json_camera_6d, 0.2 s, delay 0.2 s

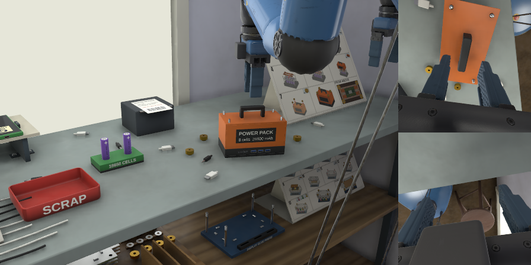R 541 -212 1193, 0 93 36, 80 -22 56, 94. L 131 -105 992, 0 93 35, 14 35 -93, 41. Base. Camera 417, 0 -93 -36
{"right": {"position": [0.541, -0.212, 1.193], "rotation": [-0.603, -0.285, 0.745, 0.798, -0.216, 0.563], "gripper": 0.094}, "left": {"position": [0.131, -0.105, 0.992], "rotation": [0.990, -0.049, 0.135, 0.144, 0.351, -0.925], "gripper": 0.041}, "base": [0.000, 0.000, 0.000]}

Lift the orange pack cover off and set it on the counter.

{"right": {"position": [0.541, -0.212, 1.192], "rotation": [-0.603, -0.285, 0.745, 0.798, -0.216, 0.563], "gripper": 0.094}, "left": {"position": [0.132, -0.102, 0.993], "rotation": [0.990, -0.051, 0.131, 0.141, 0.352, -0.925], "gripper": 0.041}, "base": [0.000, 0.000, 0.000]}
